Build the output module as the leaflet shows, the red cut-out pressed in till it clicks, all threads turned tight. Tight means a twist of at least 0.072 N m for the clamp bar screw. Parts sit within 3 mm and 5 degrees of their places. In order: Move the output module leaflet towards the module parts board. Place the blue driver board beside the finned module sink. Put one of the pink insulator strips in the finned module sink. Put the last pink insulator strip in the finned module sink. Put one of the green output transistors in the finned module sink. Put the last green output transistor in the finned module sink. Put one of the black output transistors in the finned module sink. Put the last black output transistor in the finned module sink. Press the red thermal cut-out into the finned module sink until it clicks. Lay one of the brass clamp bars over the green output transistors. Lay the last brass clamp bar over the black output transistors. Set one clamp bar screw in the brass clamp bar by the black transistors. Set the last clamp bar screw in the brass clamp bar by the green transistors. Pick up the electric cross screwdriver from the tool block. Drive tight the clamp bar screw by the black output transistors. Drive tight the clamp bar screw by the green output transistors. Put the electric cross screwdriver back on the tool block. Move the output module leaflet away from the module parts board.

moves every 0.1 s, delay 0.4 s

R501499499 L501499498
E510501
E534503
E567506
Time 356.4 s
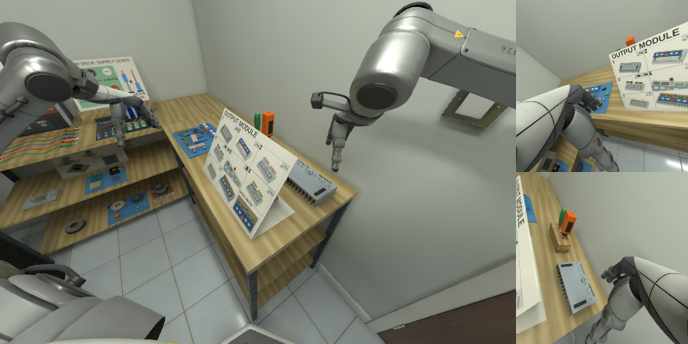C541 R548564344500600500530500595104t509490633i525612635m507613635r489613631e620524286 L411560363500600500470500405104t509510633i525388635m506387635r489387631e354560285 E518541

E599509
E620510
E624511
E611510
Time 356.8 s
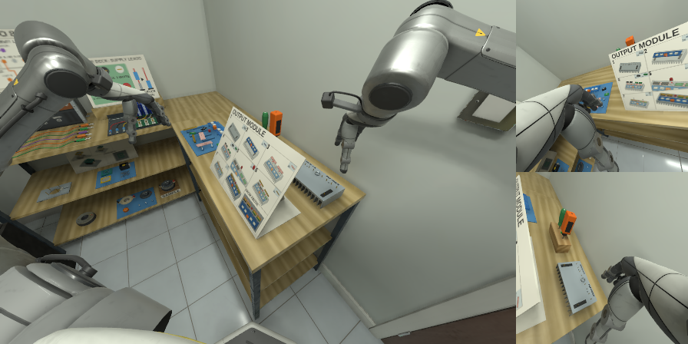C541 R557564340500600500538500593104t509490633i525612635m507613635r489613631e624524277 L421560370500600500463499407104t509510633i525388635m506387635r489387631e359560296 E522541

E582507
hold
hold
hold
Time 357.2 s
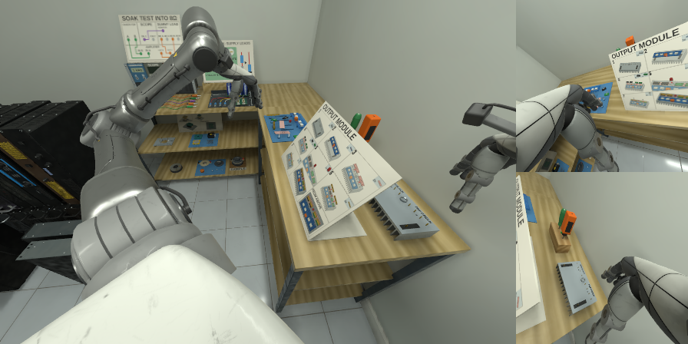C544 R603563299500600500577500564104t509490633i525612635m507613635r489613631e633523212 L498559389500600500423499436104t509510633i525388635m506387635r489387631e408559354 E550544

hold
hold
hold
hold
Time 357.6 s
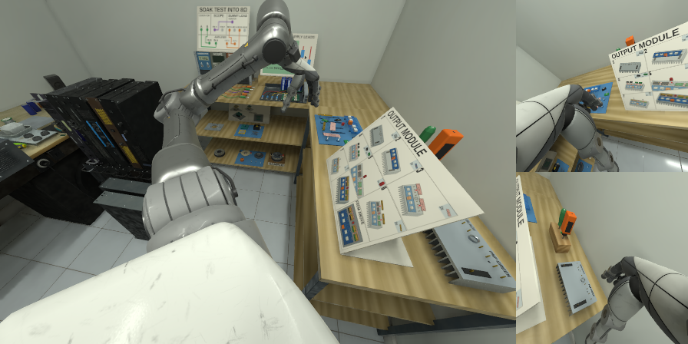C545 R616562275500600500589500546104t509490633i525612635m507613635r489613631e626523183 L533559386499600500411499454104t509510633i525388635m506387635r489387631e438558371 E563545

R499498498 L499498499
R499494498e500496501 L499493499e501494500
R499488499e500489501 L500487499e501487500
R499481499e500483501 L500481498e501481500
R499476498e500480501 L499476498e501477501
R500474498e500479501 L499473498e501475501
R500477498e500480501 L499476498e501477500
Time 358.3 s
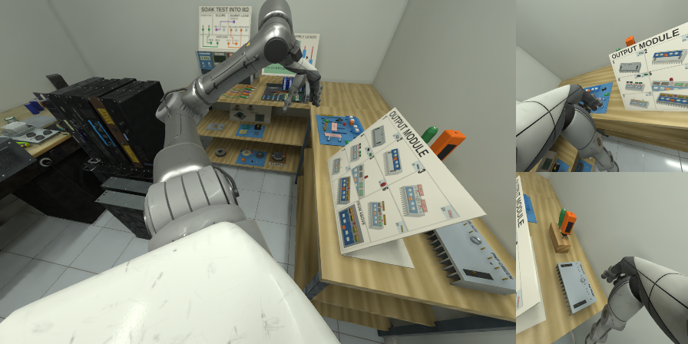C545 R616562274500600500589500545104t509490633i525612635m507613635r489613631e626522182 L533559386499600500411499454104t509510633i525388635m506387635r489387631e438558371 E563545

R499480499e500480501 L499479499e500479500
R499480499e500481501 L499480499e501480500
R499480499e500482501 L500480499e501480500
R500482498e501484501 L500481498e501481500
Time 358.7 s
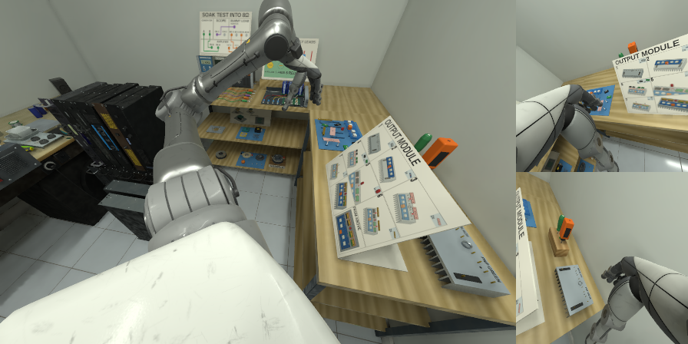C545 R616560274500600500589500545104t509490633i525612635m507613635r489613631e626522183 L533557386500600500411500454104t509510633i525388635m506387635r489387631e438557371 E563545

R500480498e501482501 L499479498e500479500
R499478498e500479501 L499477498e500478500
R499478498e500480501 L499478498e501478500
R499479498e500481501 L499479498e501479500
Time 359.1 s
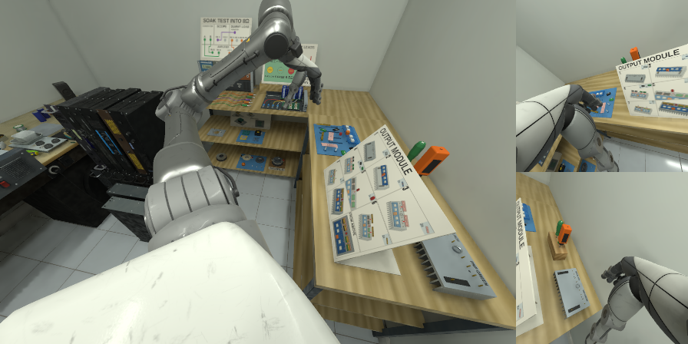C545 R616560275500600500589500545104t509490633i525612635m507613635r489613631e626521183 L533557386499600500411499454104t509510633i525388635m506387635r489387631e438557371 E563545

R500480499e500481501 L500480498e501480500
R500483499e501483501 L500482499e500481500
R499487498e501486501 L499487499e499485499
R499494498 L499493498
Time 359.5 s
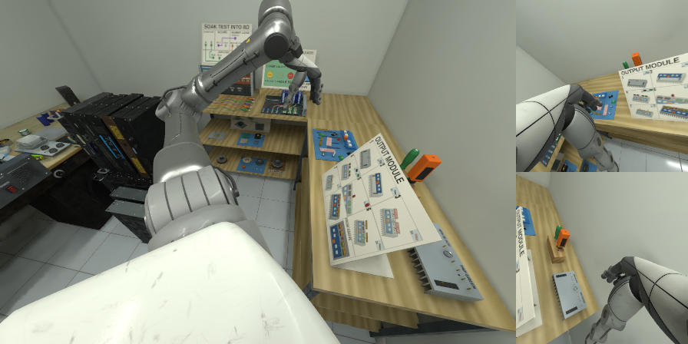C545 R616561274500600500589500545104t509490633i525612635m507613635r489613631e626522183 L533557386500600500411499454104t509510633i525388635m506387635r489387631e438557371 E563545

hold
hold
hold
hold
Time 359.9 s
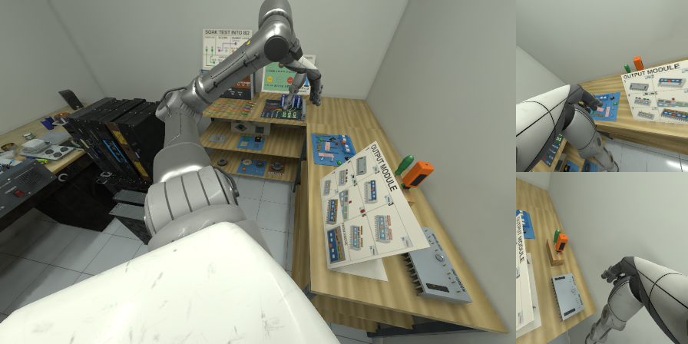C545 R616562274500600500589500545104t509490633i525612635m507613635r489613631e626523183 L533559386499600500411499454104t509510633i525388635m506387635r489387631e438558371 E563545

hold
B499503497
B498508491
B497515484
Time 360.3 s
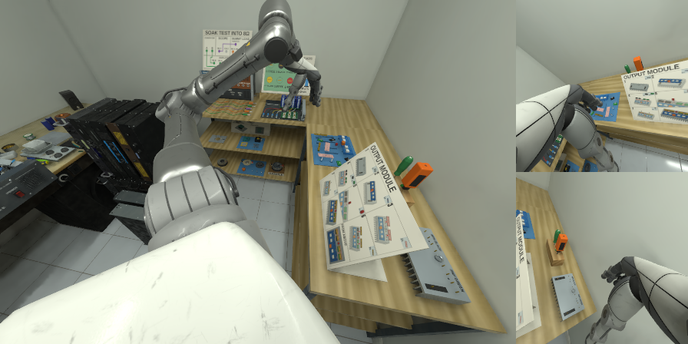C545 R616562274500600500589500545104t509490633i525612635m507613635r489613631e626523182 L533559386499600500411499454104t509510633i525388635m506387635r489387631e438558371 E563545

B495521478
B494527471
B493533465
B492539459
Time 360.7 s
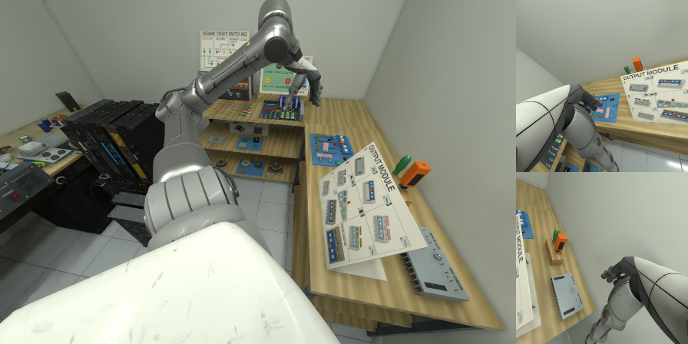C545 R616562275500600500589500545104t509490633i525612635m507613635r489613631e626523184 L533558386499600500411499454104t509510633i525388635m506387635r489387631e437558371 E563545

B491544454
B491549448
B490553444
B489556440
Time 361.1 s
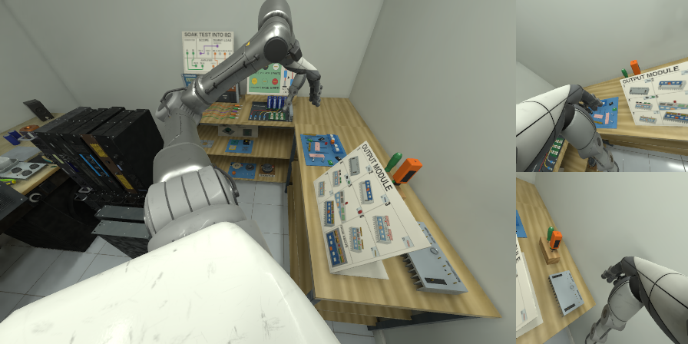C545 R616562275500600500589500545104t509490633i525612635m507613635r489613631e628523184 L533558386499600500411499454104t509510633i525388635m506387635r489387631e437558369 E563545

B489559437
B489563434
B489565432
B488566430
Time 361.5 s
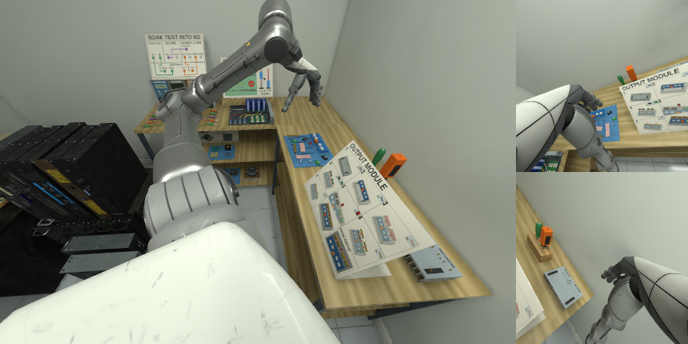C545 R616562275500600500589500545104t509490633i525612635m507613635r489613631e629523184 L533559386499600500411499454104t509510633i525388635m506387635r489387631e437558368 E563545

B488567429
B488567429
B489566429
B489565430
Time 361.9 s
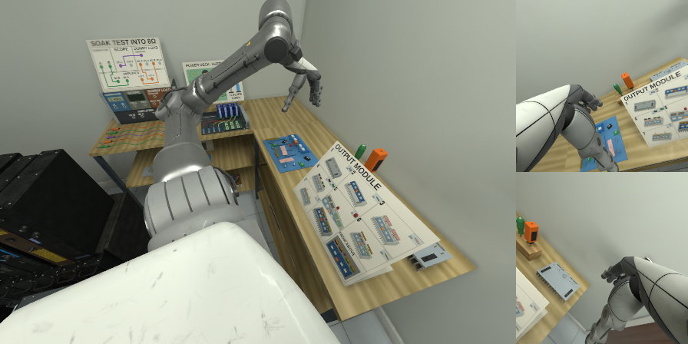C545 R616562275500600500589500545104t509490633i525612635m507613635r489613631e630523184 L534558386499600500411499454104t509510633i525388635m506387635r489387631e437558367 E563545

B488564432
B488561435
B489559438
B490555442
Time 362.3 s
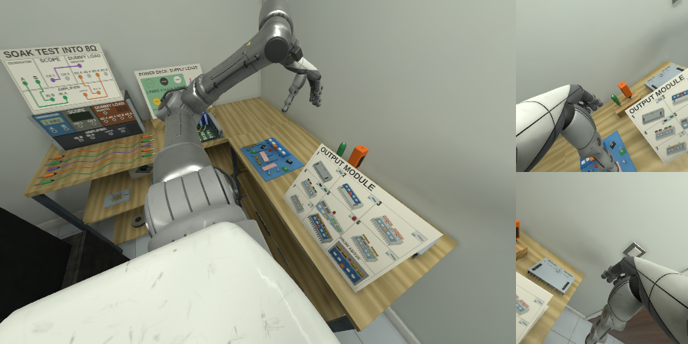C545 R616562275500600500589500545104t509490633i525612635m507613635r489613631e630523184 L534558386499600500411499454104t509510633i525388635m506387635r489387631e437558367 E563545

B491551446
B491546451
B492541456
B493536462
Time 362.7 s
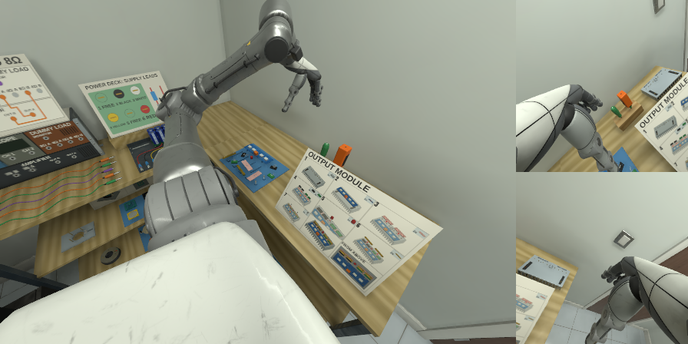C545 R616562274500600500589500545104t509490633i525612635m507613635r489613631e629523183 L534558386499600500411499454104t509510633i525388635m506387635r489387631e437558368 E563545

B494530468
B494524474
B495518481
B497512487
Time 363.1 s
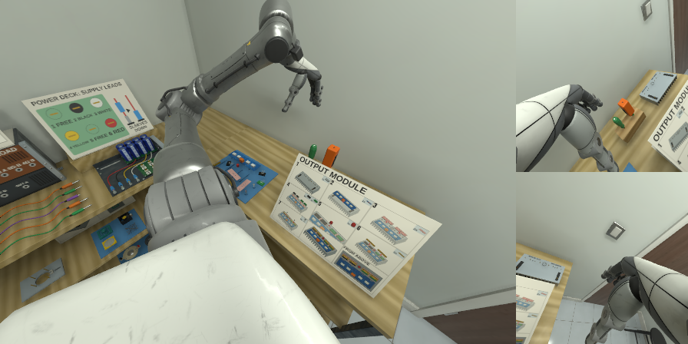C545 R616562274500600500589500545104t509490633i525612635m507613635r489613631e628523182 L534559385499600500411499454104t509510633i525388635m506387635r489387631e438557368 E563545

hold
hold
hold
hold
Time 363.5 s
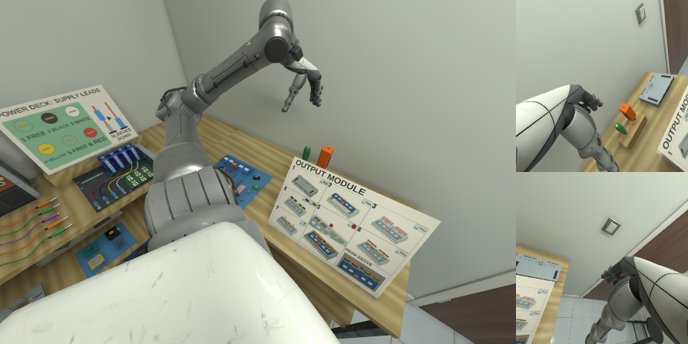C545 R616562274500600500589500545104t509490633i525612635m507613635r489613631e627523182 L534559385499600500411499454104t509510633i525388635m506387635r489387631e438558370 E563545

hold
hold
hold
R500499498
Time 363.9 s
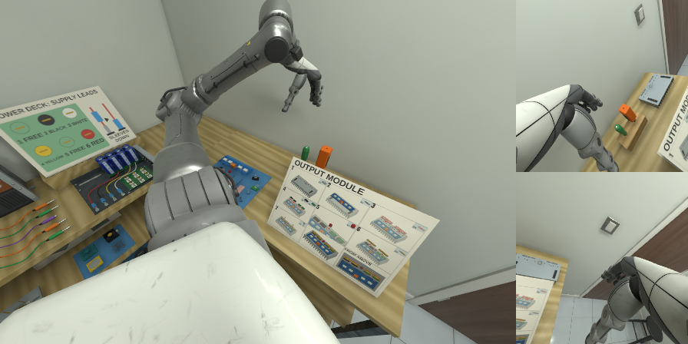C545 R616562274500600500589500545104t509490633i525612635m507613635r489613631e626523182 L533558386499600500411499454104t509510633i525388635m506387635r489387631e438558371 E563545

hold
hold
L506503491499498501500t500499500i500501500m500501500r500501500
L514507482499496502500t501496501i500504501m500505500r500505500
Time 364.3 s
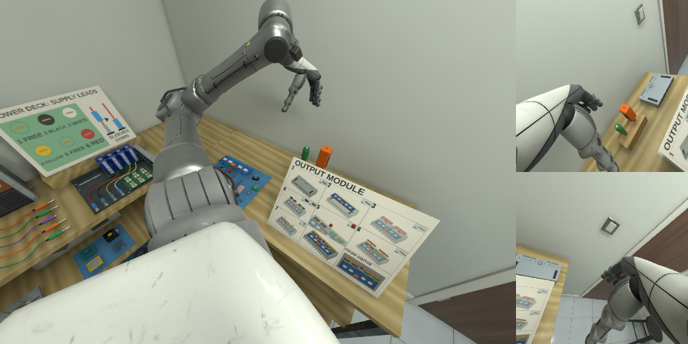C545 R616562274500600500589500545104t509490633i525612635m507613635r489613631e626523182 L533559386500600500411499454104t509510633i525388635m506387635r489387631e438558371 E563545

L522510472498494504500t501493500i500507500m500508500r500508500
L527513466497492505500t501491500i500509500m500510500r500510500
L527514466497492504500t502490500i500510500m500510500r500510500
L523513470497492503500t502490500i500510500m500510500r500510500e523475506
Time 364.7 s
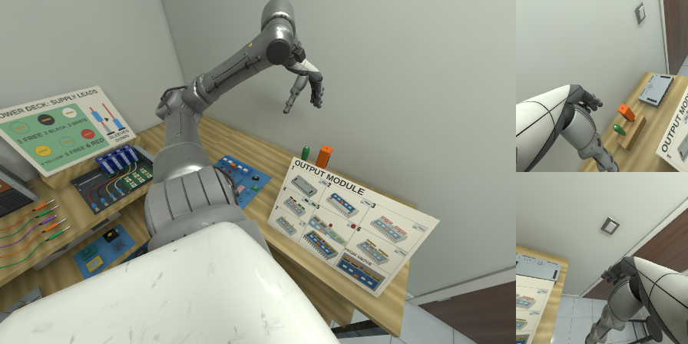C545 R616562274500600500589500545104t509490633i525612635m507613635r489613631e626523182 L535560383498600499412498453104t509509633i525389635m506388635r489387631e438557371 E563545

L522513471497492503500t502490500i500510500m500510500r500510500e541509514
L527516467496492503500t502489500i500510500m500511500r500511500e555524517
L531518463496491504500t502489500i500511500m500511500r500511500
L532518460496491504500t502489500i500511500m500511500r500511500e567527512
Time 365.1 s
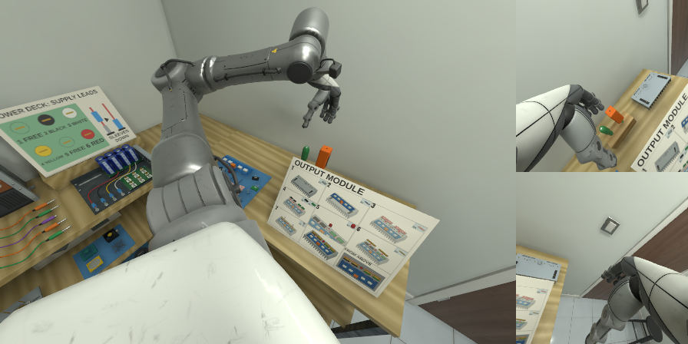C545 R616562274500600500589500545104t509490633i525612635m507613635r489613631e626523183 L546566371491599495418490443081t511497634i525401636m506401635r489400631e443539373 E563545

Re501500499 L531518459496491504500t500493500i500504500m500502500r500505500e560511505
Re501502500 L528519461495491504500t500503500m500501500r500501500e550496501
L524520465495491504500t500502500i500502500m500503500r500502500e544497498
L519520472496492503500t500498500m500504500e536499497
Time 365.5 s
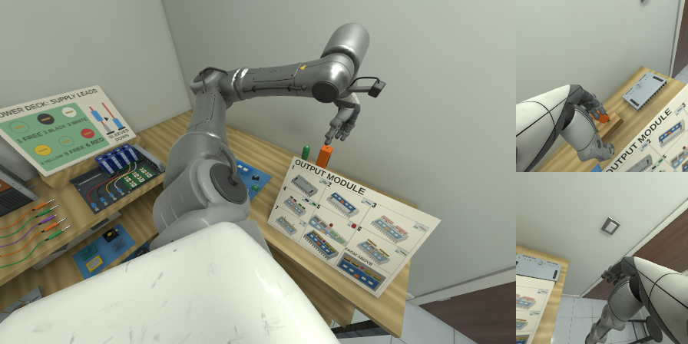C545 R616561274500600499589500545104t509490633i525612635m507613635r489613631e626522182 L558573356486598488428482434053t513484634i525415636m506415635r489414631e464545378 E563545

L512519479497494502500t502478497i499512498m500505499e524502498
L504516487t500500501i500501500m500501500
L499512493t500503500
L498505496t499508501
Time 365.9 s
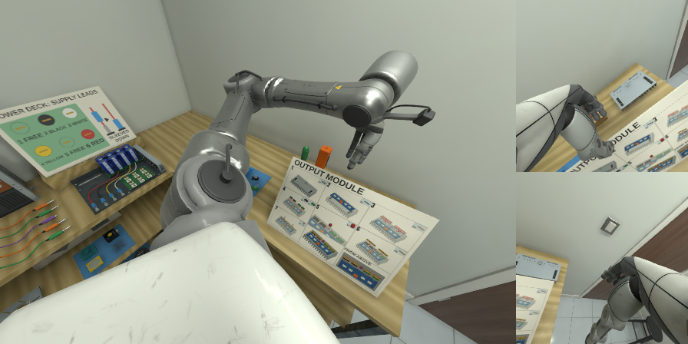C545 R616562274500600500589500545104t509490633i525612635m507613635r489613631e626522183 L569582341482596479439473426048t513482634i525419636m506419635r489419631e487547380 E563545

Lm500499500
hold
hold
hold
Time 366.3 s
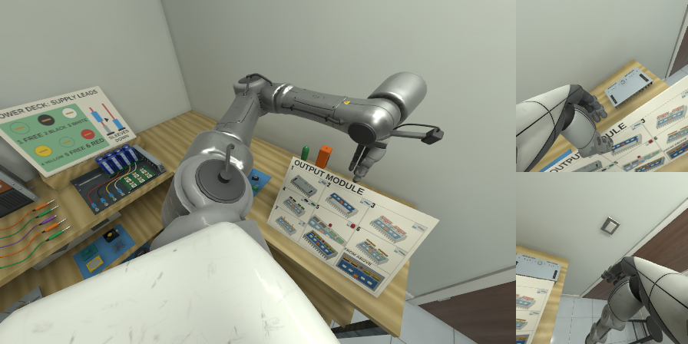C545 R616562274500600500589500545104t509490633i525612635m507613635r489613631e626523183 L571589336482596477442471424041t514478634i525421635m506421635r489420631e493548379 E563545

hold
L499498499
L499498498
L499498498
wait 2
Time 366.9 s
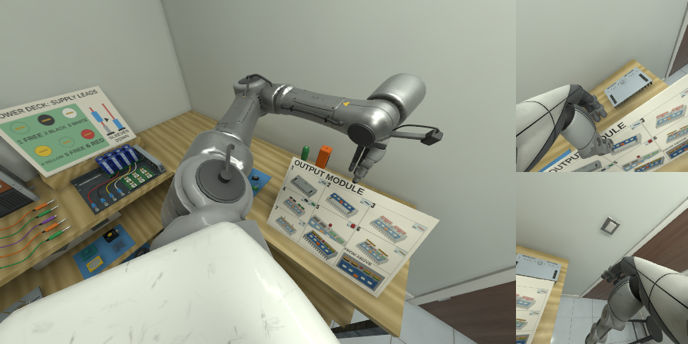C545 R616562274500600500589500545104t509490633i525612635m507613635r489613631e626523183 L571589336482596477442471424042t514479634i525421636m506420635r489420631e493549379 E563545

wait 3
L498509498
L497519497499499500500
L495523496
L495523494
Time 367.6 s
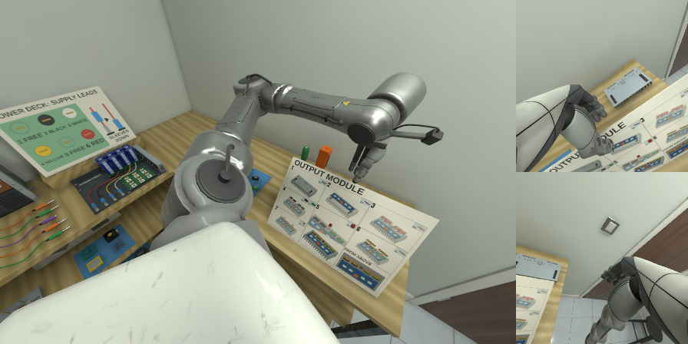C545 R616562274500600500589500545104t509490633i525612635m507613635r489613631e626523183 L571588336482596477442471424042t514479634i525421636m506420635r489420631e493549379 E563545

L495520494
L496514495
L498507496
hold
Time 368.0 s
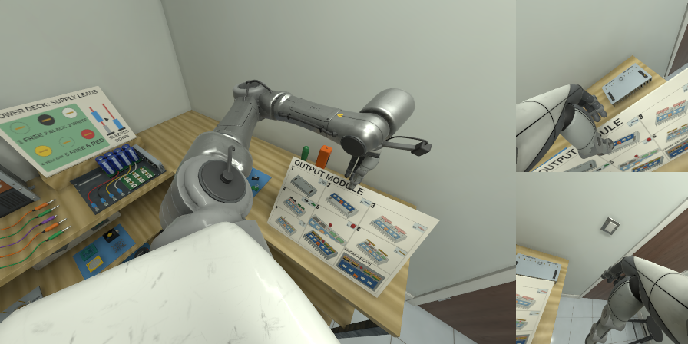C545 R616562274500600500589500545104t509490633i525612635m507613635r489613631e626523183 L570597335482595476443470424042t514479634i525421636m506420635r489420631e492552379 E563545

hold
hold
Lt501496500i500504500m500503500r500503500
Lt501495500i500505500m500505500r500505500
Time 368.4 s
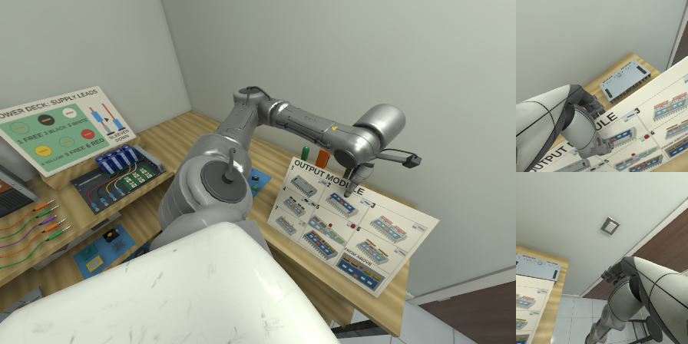C545 R616562274500600500589500545104t509490633i525612635m507613635r489613631e626523183 L569602333482595476442470424042t514479634i525421636m506420635r489420631e491556379 E563545

Lt501495500i500506500m500505500r500505500
Lt501496500i500506500m500505500r500505500
Lt501496500i500506500m500505500r500505500
Lt501496500i500506500m500505500r500505500
Lt501496500i500506500m500505500r500505500
Lt501496500i500506500m500505500r500505500
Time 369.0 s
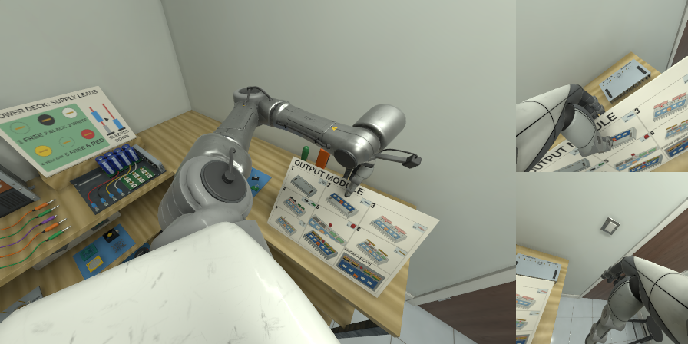C545 R616562274500600500589500545104t509490633i525612635m507613635r489613631e626523183 L569602333482595476442470424033t515474634i525425636m506425635r489424631e491556379 E563545

Lt501496500i500506500m500505500r500505500
Lt501496500i500506500m500505500r500505500
Lt501496500i500506500m500505500r500505500
Lt501496500i500506499m500505500r500505500
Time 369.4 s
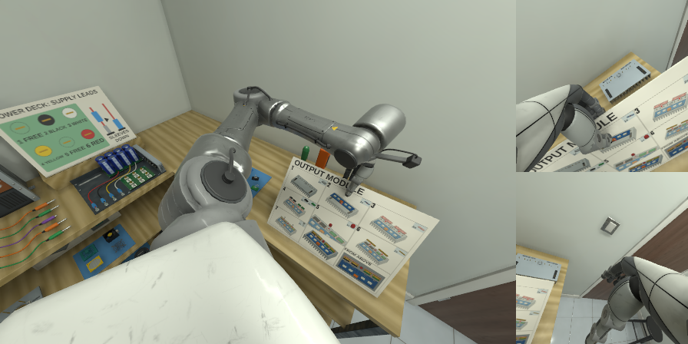C545 R616562274500600500589500545104t509490633i525612635m507613635r489613631e626523183 L569602333482595476442470424021t515469634i525433636m506431635r489431631e491556379 E563545

Lt501496500i500502499m500505500r500505500
Lt501496500m500505500r500505500
Lt501496500m500505500r500504500
Lt501496500r500501500
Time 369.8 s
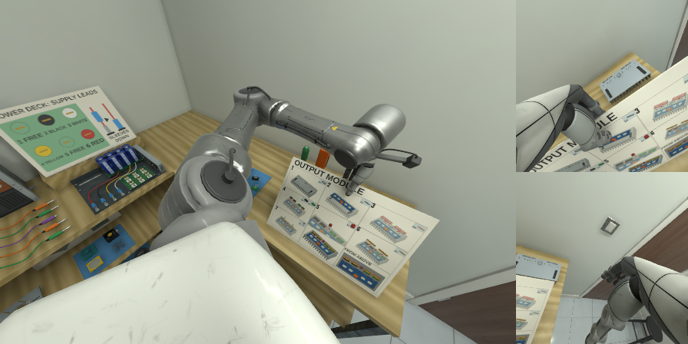C545 R616562274500600500589500545104t509490633i525612635m507613635r489613631e626523183 L569602333482595476442470424010t516464634i525440636m506437635r489437631e491556379 E563545

Lt500495498i499503499m500502498r500502499
Lt502483494i498509497m500505497r500504498
Lt503473488i497515494m499508495r500505498
Lt503472487i497515493m499509495r500505498
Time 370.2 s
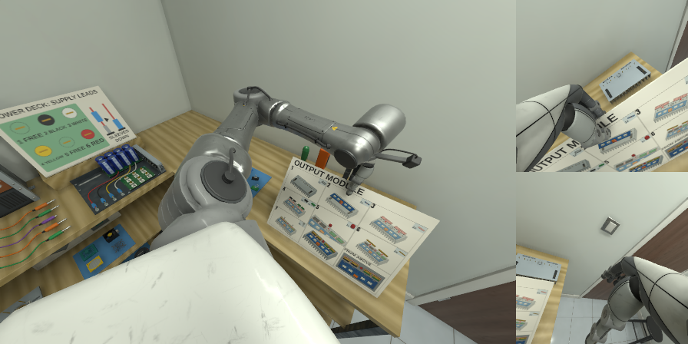C545 R616562274500600500589500545104t509490633i525612635m507613635r489613631e626523183 L569602333482595476442470424002t517460634i525442635m506443636r489442632e491556379 E563545

Lt503471487i497516493m499510495
L497497496501500500500t503472487r500505498
L493494490502500499500t503472487
L493491484503501499500t502472487e513528495
L493492487502500499500t502472487r500505498e519565486
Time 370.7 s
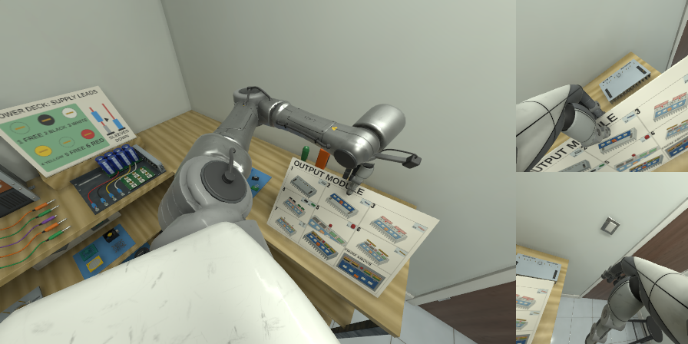C545 R616562274500600500589500545104t509490633i525612635m507613635r489613631e626523183 L569602333482595476442470424000t517457634i524444635m506444635r489443632e491556379 E563545

L495496494t502472487e513554487
L497499499t502472487e506523493
Lt502472487e503505498
Lt502472487
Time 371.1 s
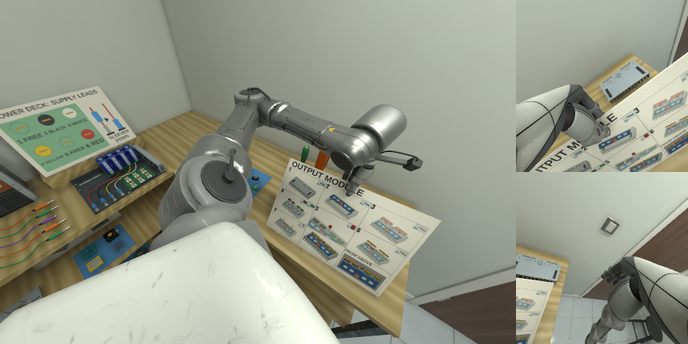C545 R616562274500600500589500545104t509490633i525612635m507613635r489613631e626523183 L567600330483596478441473424000t517457634i523444635m505444635r489444631e493560378 E563545

Lt502472487
Lt501472487
Lt501472487
Lt501472487
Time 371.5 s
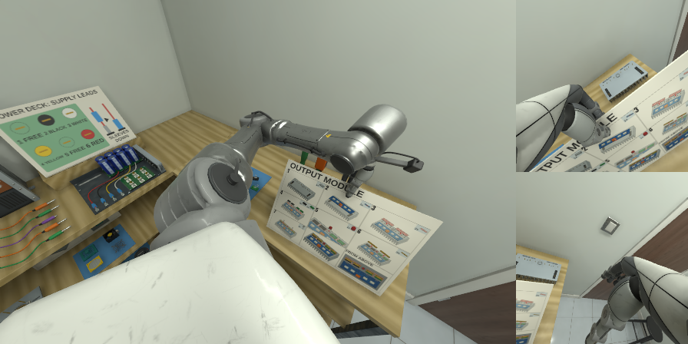C545 R616562274500600500589500545104t509490633i525612635m507613635r489613631e626523183 L566599329484596478442473424000t517458634i523444635m505444635r488444631e495575375 E563545

Lt501472487
Lt501472487
Lt500472487
Lt500472487
L500498499t500472487
L501492500500500501500t500472487e503485503
L502484502500501501500t500472487e500473507
L503478505499502501500t500472487e500467506
L504477505t499472487e500466505
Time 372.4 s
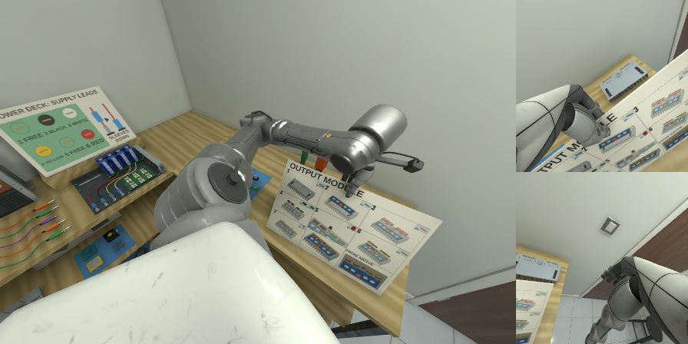C545 R616562274500600500589500545104t509490633i525612635m507613635r489613631e626523183 L566599329484596478442473424000t517458634i523444635m505444635r488444631e495574375 E563545

L505476505499501501500t499472487r500502499e499466505
L505475506499502501500t499472487e499466503
L504476506499502501500t499472486m500508496r500501500e498470502
Re500500500 L504476506499501501500t499472486e499472501
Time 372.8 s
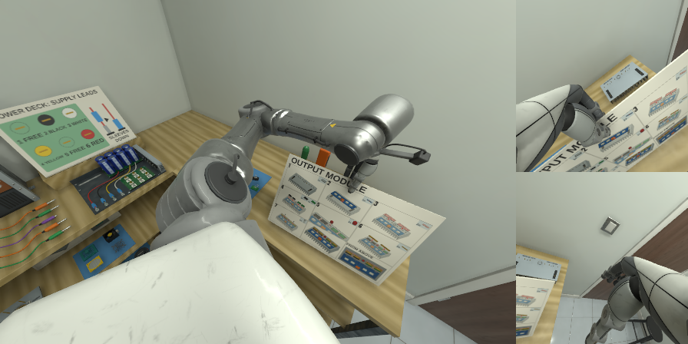C545 R616562274500600500589500545104t509490633i525612635m507613635r489613631e626523183 L567594330482596478441472425000t517458634i523444635m505445635r488446631e495565377 E563545

L504478505499501501500t499472487e499473500
L504480505t498472487e500477499
L503484503499501500500t498472487e500484499
L502488502t498472487
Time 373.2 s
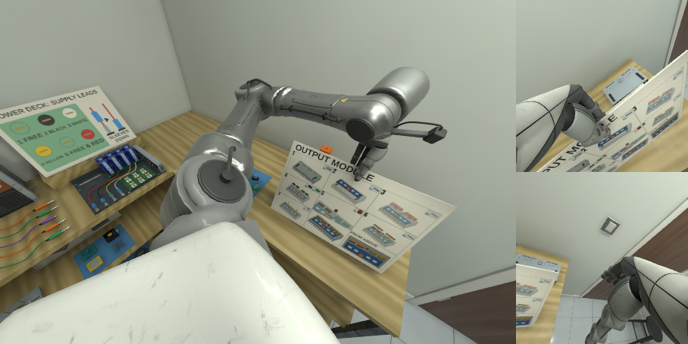C545 R616562274500600500589500545104t509490633i525612635m507613635r489613631e626523183 L569585333480595477439470427000t517458634i523444635m505445635r488446631e494550378 E563545

L501493500t498472487
Lt498472487
Lt498472487
Lt497472487
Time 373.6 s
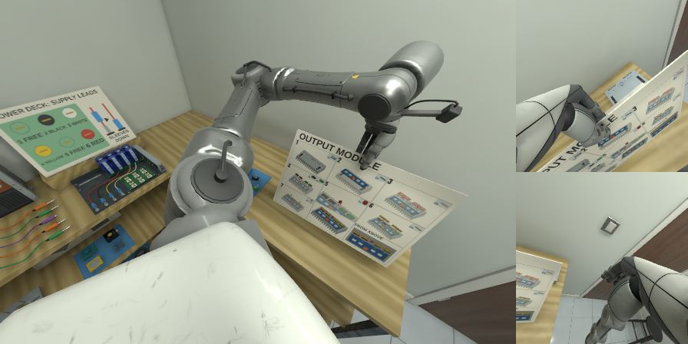C545 R616562274500600500589500545104t509490633i525612635m507613635r489613631e625522183 L571577336479595476439468428000t517458634i523444635m505445635r488446631e493540378 E563545

Lt497472487
Lt497472487
Lt497472487i499516492
L499498498t497472487
